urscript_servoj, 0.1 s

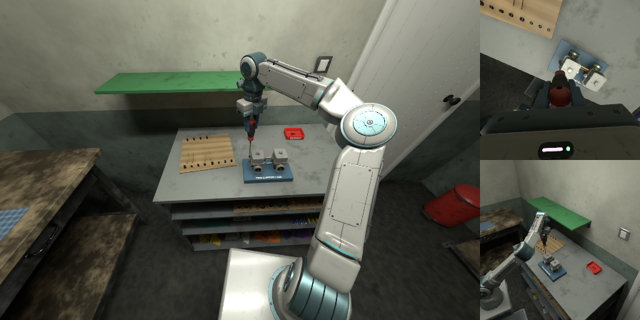R joints 23 49 87 77 -50 97 -167, 561 189 292, -1 -1 -100, 68 -73 0, 31. Torso joints 509. Camera 3 161 672, 69 9 -72, 13 -99 0
servoj([0.3940, 0.8631, 1.5108, 1.3446, -0.8660, 1.6849, -2.9212])
rq_move(183)
set_torso([0.509])

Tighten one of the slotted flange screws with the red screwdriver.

servoj([0.4040, 0.8608, 1.5137, 1.3557, -0.8615, 1.6826, -2.9175])
rq_move(202)
